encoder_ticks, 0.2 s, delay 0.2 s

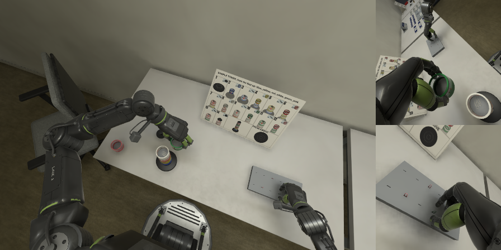R joints 4 76 -29 111 41 -42 44, 421 -394 40, 0 1 -100, 100 -2 0, 11, tips 15 28 124, 15 66 125, 6 43 74, -10 40 66, -21 40 59. L joints 74 47 -64 106 104 -76 -36, 424 112 249, 1 0 -100, 3 100 0, 50, tips 15 -16 124, 24 -80 125, 6 -81 125, -11 -43 56, -22 -42 51. Torso joints 460. Base. Camera 224 -10 877, 41 15 -90, 35 -94 0
2088,2908,1721,3309,2516,1565,2548,11,15,28,124,15,66,125,6,43,74,-10,40,66,-21,40,59,2891,2582,1321,3255,3237,1186,1641,50,15,-16,124,24,-80,125,6,-81,125,-11,-43,56,-22,-42,51,460,0,0,2048

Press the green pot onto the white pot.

2090,2906,1720,3307,2517,1564,2546,11,15,28,124,15,66,125,6,43,74,-10,40,66,-22,40,58,2853,2713,1367,3329,3312,1149,1553,35,18,-46,116,22,-63,122,5,-65,121,-11,-43,56,-22,-41,51,460,0,0,2048
